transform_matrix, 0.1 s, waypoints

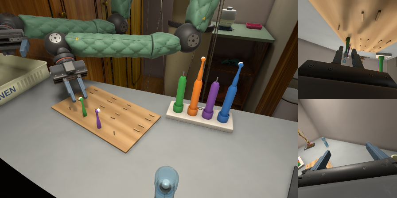R 838 -163 217, 55 83 -13, 83 -55 0, 110. L 714 -16 66, 27 73 -63, -93 36 0, 27. Camera 1000 456 419, -68 -45 -58, -57 82 3
right matrix: 0.073 0.835 0.546 0.838 0.112 -0.551 0.827 -0.163 0.991 0.001 -0.134 0.217; gripper: 0.110
left matrix: -0.229 -0.934 0.274 0.714 -0.589 0.357 0.725 -0.016 -0.775 0.005 -0.632 0.066; gripper: 0.027

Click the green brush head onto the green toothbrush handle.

right matrix: 0.072 0.835 0.546 0.838 0.113 -0.551 0.827 -0.163 0.991 0.002 -0.134 0.217
left matrix: -0.229 -0.934 0.274 0.716 -0.589 0.358 0.725 -0.015 -0.775 0.005 -0.632 0.065
